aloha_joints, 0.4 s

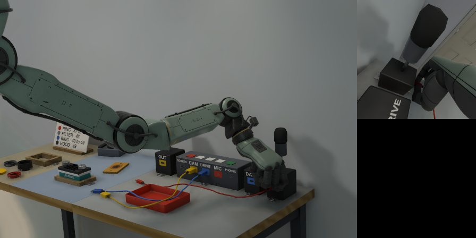R joints -6 50 46 -36 -86 85, 819 -39 33, 9 2 -100, 22 -97 0, 0, tips 19 44 128, 25 66 130, 8 54 75, -14 52 67. Torso joints 636. Base. Camera -159 -1366 649, 45 86 -23, 88 -47 -6
[-0.107, 0.864, 0.796, -0.633, -1.497, 1.479, 0.00, 0.019, 0.044, 0.128, 0.025, 0.066, 0.130, 0.008, 0.054, 0.075, -0.014, 0.052, 0.067, 0.636, 0.000, 0.000, 0.000]

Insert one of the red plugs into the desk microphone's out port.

[-0.112, 0.902, 0.721, -0.636, -1.470, 1.502, 0.00, 0.026, 0.062, 0.117, 0.029, 0.048, 0.118, 0.008, 0.054, 0.075, -0.014, 0.052, 0.067, 0.636, 0.000, 0.000, 0.000]
